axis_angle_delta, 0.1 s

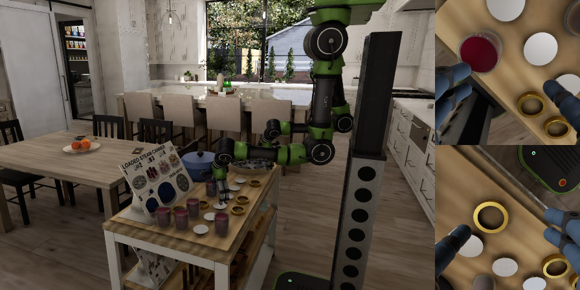R 350 -192 948, -2 2 -100, -71 71 2, 76, tips 0 -47 146, 12 46 147, -12 46 147. L 444 278 958, -2 2 -100, 71 -71 -3, 76, tips 0 47 146, 12 -46 147, -12 -46 147. Base. Camera 50 1280 1516, 35 -89 -29, -93 -37 0

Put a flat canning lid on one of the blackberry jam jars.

right position: -0.1 0.0 0.1; rotation: -0.61 -0.79 0.01 0.2; gripper: 7.7; thumb: 0.0 0.0 0.0; index: 0.0 0.0 0.0; middle: 0.0 0.0 0.0
left position: -0.1 0.0 0.1; rotation: -0.55 -0.83 0.00 0.2; gripper: 7.6; thumb: 0.0 0.1 0.0; index: 0.0 0.0 0.0; middle: 0.0 0.0 0.0
base: 1.9 -1.1 -0.6
